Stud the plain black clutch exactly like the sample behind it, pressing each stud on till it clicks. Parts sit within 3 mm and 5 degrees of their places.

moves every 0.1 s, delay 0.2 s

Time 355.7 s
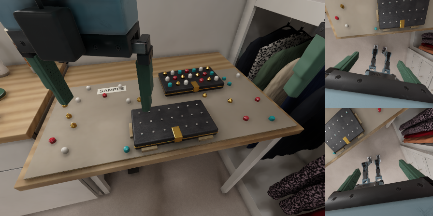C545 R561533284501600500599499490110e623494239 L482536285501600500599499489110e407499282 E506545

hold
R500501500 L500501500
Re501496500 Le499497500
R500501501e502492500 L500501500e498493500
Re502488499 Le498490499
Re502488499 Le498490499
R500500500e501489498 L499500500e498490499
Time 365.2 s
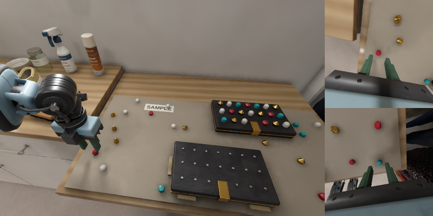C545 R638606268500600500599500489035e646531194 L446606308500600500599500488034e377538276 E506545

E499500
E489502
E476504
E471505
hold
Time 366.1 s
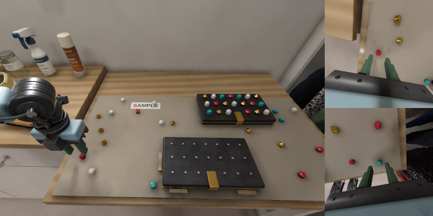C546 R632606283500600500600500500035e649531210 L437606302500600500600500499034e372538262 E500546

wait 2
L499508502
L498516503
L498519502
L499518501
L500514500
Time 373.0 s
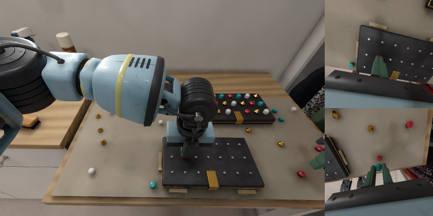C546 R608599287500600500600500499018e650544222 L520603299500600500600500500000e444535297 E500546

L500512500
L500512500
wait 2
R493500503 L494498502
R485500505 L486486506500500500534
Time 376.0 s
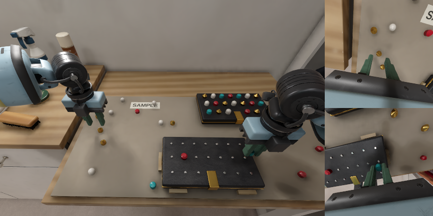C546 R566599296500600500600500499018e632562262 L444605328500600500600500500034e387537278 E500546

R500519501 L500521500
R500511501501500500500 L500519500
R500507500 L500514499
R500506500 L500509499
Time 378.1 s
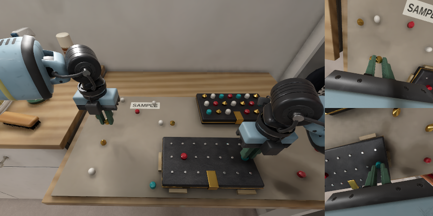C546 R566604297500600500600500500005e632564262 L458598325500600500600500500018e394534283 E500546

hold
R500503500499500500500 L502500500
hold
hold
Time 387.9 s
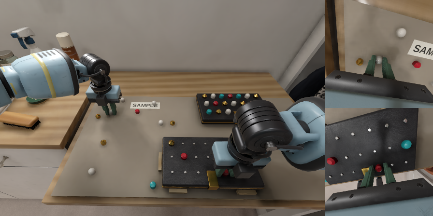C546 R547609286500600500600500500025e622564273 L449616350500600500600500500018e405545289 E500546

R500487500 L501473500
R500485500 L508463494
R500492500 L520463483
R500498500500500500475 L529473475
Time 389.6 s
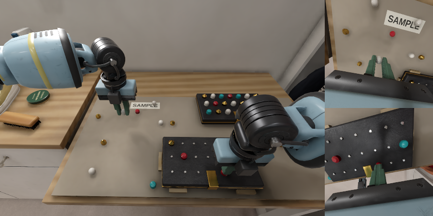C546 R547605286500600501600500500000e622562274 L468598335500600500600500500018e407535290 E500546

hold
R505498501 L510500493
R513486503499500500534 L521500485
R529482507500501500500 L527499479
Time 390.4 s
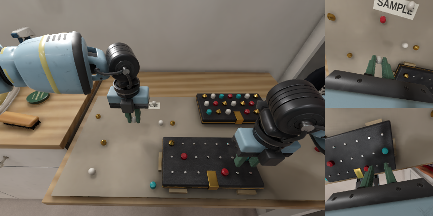C546 R562599290500600500600500497034e631558266 L480598325500600500600500500018e411534291 E500546

R549500512500502500500 L530500475
R549500513500502500500 L530500475
R549500513500503500500 L530500476
R548500512500503500500 L530501476
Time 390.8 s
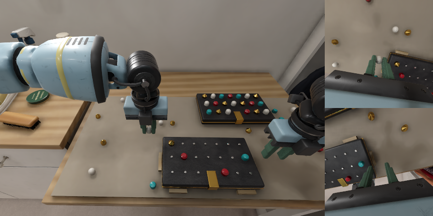C546 R581599294500600500600500494034e642553249 L492598316500600500600500500018e419532294 E500546

R548500513501503500500 L530501476
R549500513 L530500476
R549500513500502499500 L530500476
R549500513500503499500 L530500476e529498501
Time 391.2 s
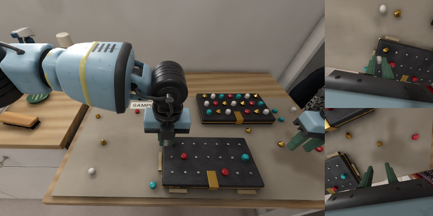C546 R603599300499600500599501490034e647550237 L506598305500600500600500500018e430532296 E500546

R548502512500503500500e502495493 L529500476e531495499
R544505511501503500500 L527500478e529497498
R539509510501503499500 L525501480
R526515507500503499500 L520503484
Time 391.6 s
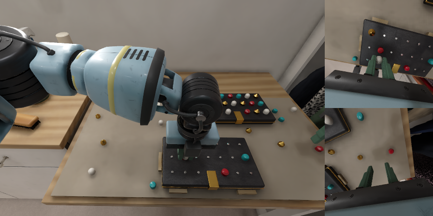C546 R624599305499600499599500486034e648548233 L519598294500600500600500500018e443531296 E500546

R514517504 L514502489
R505511502 L507501495
hold
R499500500500501500500
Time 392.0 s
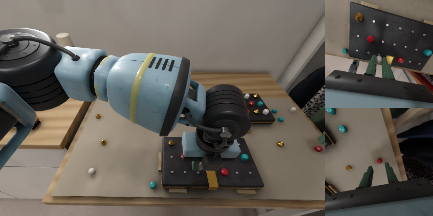C546 R637606309500600500598500483034e648549233 L529599287500600500600500500018e453532295 E500546

hold
hold
R501509500 L500510499
R501518499 L500519499
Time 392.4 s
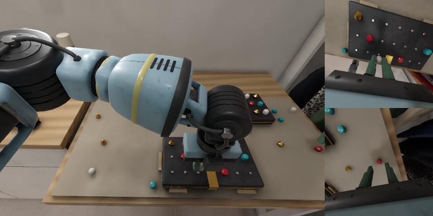C546 R637606309500600500598500482034e648549233 L529599287500600500600500500018e453532295 E500546

R501521499 L500518499
R501518500 L500511500
R500514500 L500507500
R500509500 L500505500
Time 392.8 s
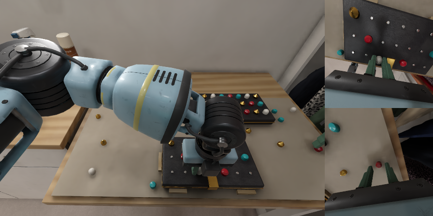C546 R637613309500600500598500482034e648550233 L529605287500600500600500500018e454535296 E500546

R500505500 L500503500
hold
hold
hold
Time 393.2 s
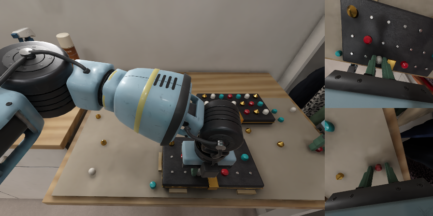C546 R638617309500600500598500482034e647551234 L529607287500600500600500500018e454536296 E500546

R500499500500500500466 L500501500500500500510
L500501500500500500507
hold
hold
R499491500 L500494500
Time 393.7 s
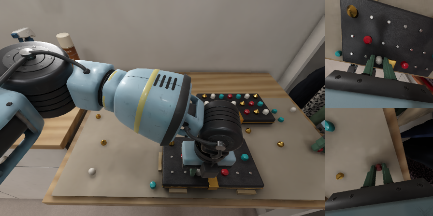C546 R638617309500600500598500482018e647551234 L529607287500600500600500500025e454536296 E500546

R498474500 L500484501
R489463498501498500500 L500483501
R473463496500495500500 L500491500
R462474494499493500500 L500497500500500500475
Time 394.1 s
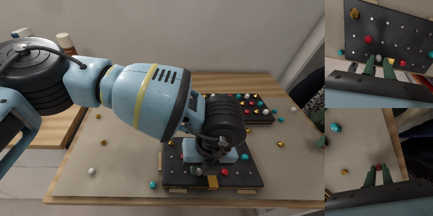C546 R636609309500600500598500482018e648550233 L529603287500600500600500500025e454535296 E500546

R456487494499492500500 L500500501
R460497495500492500500 L500503500
R469500496500492500500 L500505500
R481500497500494500500 L500504500
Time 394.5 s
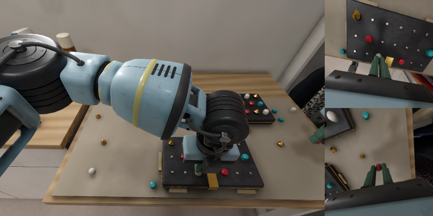C546 R620600306500600500600500493018e647549234 L529602287500600500600500500000e454533295 E500546

R492500499
R498501500
hold
hold
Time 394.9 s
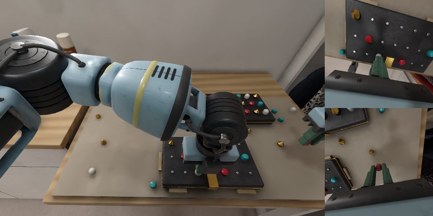C546 R613600305501600500600499500018e647550237 L529603287500600500600500500000e454534296 E500546

L500508500
L500512500
L499512500
hold
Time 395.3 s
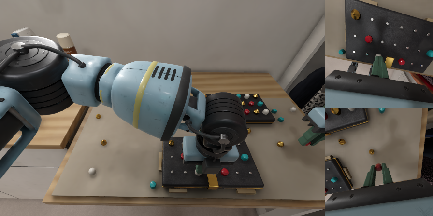C546 R613600305501600501600499500018e647550237 L529603287500600500600500500000e454534296 E500546

hold
hold
R489500499 L499503500
R476500498 L498495500499501501500
R469499497e496501513 L490490498500507500500
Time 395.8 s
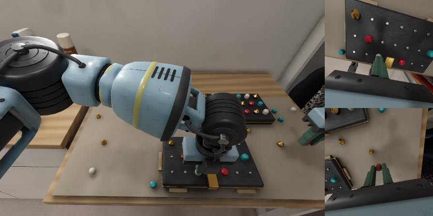C546 R613600305501600500600499500018e647550237 L529603288501600500600499500000e454534296 E500546

R466499495e495500515 L480488496500513500534
R464499494 L475492495500516500500
R464500495499500500500 L475495495500517500500
R465501495 L475498495499516500500
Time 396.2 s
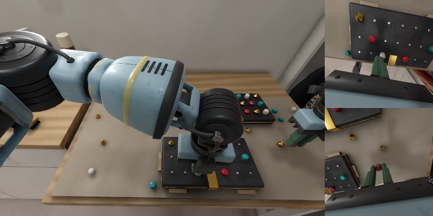C546 R600600303501600501600499500018e645550242 L524599286500600500599500489006e449532296 E500546

R465500495 L474499495499516500500e474497500
R464500495 L474500495500516500500e475497499
R464500495 L474501495500516500500e476499498
R465500495 L474503495500516500500
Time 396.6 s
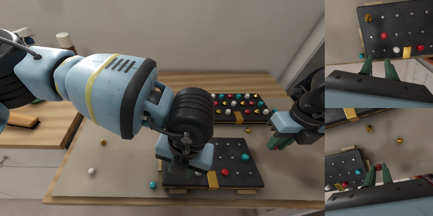C546 R584599301500600500600500499018e641553251 L513598284500600500594500465034e438531296 E500546

R465501495 L475506495499516501500
R467501496 L478509495499516501500
R470501496 L482512496500516500500
R476502497 L489512498500516500500
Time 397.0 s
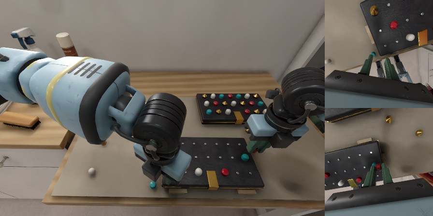C546 R568600299500600500600500499018e634556262 L502599282500600500582500442034e427532295 E500546

R484502498e490500512 L496510499500514500500
R492501499 L499506500500509500500
L500502500
R500500500
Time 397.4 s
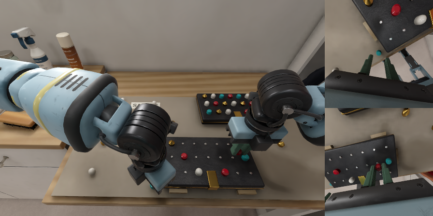C546 R558600297500600500600500499018e628558269 L497604281500600500566500425034e422535295 E500546

hold
R500502500 L500502500
R500510500 L501509501
R500519499 L501517501
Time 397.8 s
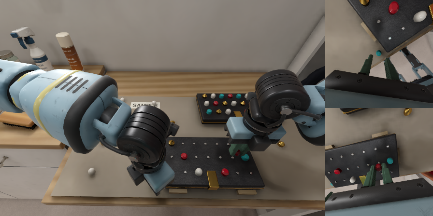C546 R557600297500600500600500499018e627558270 L496605281500600500564500423034e422535295 E500546

R500517499 L501520500e504509501
R500511500 L500519500
R500507500 L500514500
R500506500 L500510499
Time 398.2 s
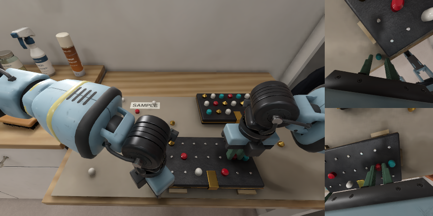C546 R557607297500600500600500499018e627561269 L497612281500600500564500423034e423539295 E500546

R500503500 L500504500
hold
hold
hold
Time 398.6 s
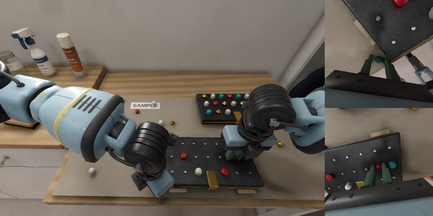C546 R557608297500600500600500499018e628561269 L497616281500600500564500423034e424542296 E500546

R500503500500500499510 L500500500500500500466
R500503500500500499507
hold
hold
hold
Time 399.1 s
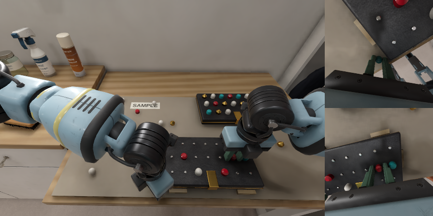C546 R557609297500600500600500499025e627562269 L497616281500600500564500423018e424542295 E500546

hold
R500495500 L500495501
R500487500 L500486501
R500486500 L500479500500496500500
R500492500 L502474500500489500500
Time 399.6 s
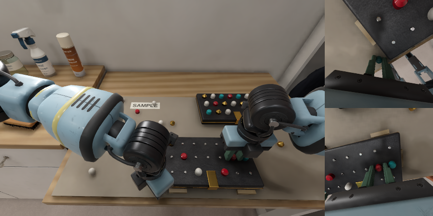C546 R557607297500600500600500499025e627561269 L497614281500600500564500423018e423541295 E500546

R500498500500500500475 L504474502500484500500
L507477504500482501500
R500502500 L509483504499482501500
R500504500 L510489505500482500500e509489500
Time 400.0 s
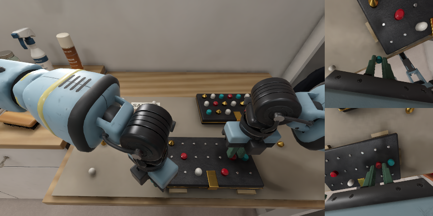C546 R557604297500600500600500499012e627560270 L498603282500600500577500436018e423535295 E500546

R500505500 L507495503500486500500e507492500
L503498502e504497500
Le501500500
hold
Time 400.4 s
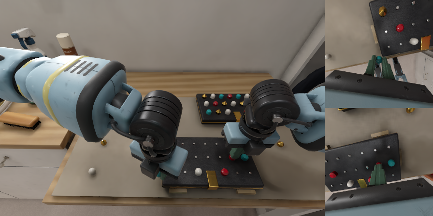C546 R557605297500600501600500499000e627560270 L501599283500600500589500455018e426531295 E500546

hold
R500508500
R501512500 L500500500
R500513500
hold
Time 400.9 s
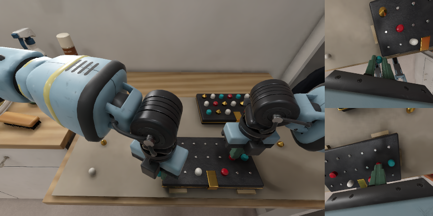C546 R557606298500600501600500499000e627560270 L501599284500600500589500455018e427531295 E500546

hold
R503499502 L503500502
R507488507499500500534 L505499503500499500500
R517483519 L507498504500494500500
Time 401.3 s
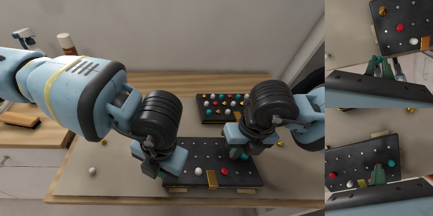C546 R557606298500600501600500499000e627560270 L501599284500600500589500455018e427531296 E500546

R525487527 L508499504501490500500
R530493532500500501500 L508500504501489500500
R531498533 L509500504500488500500
R530500533 L509500504500488500500
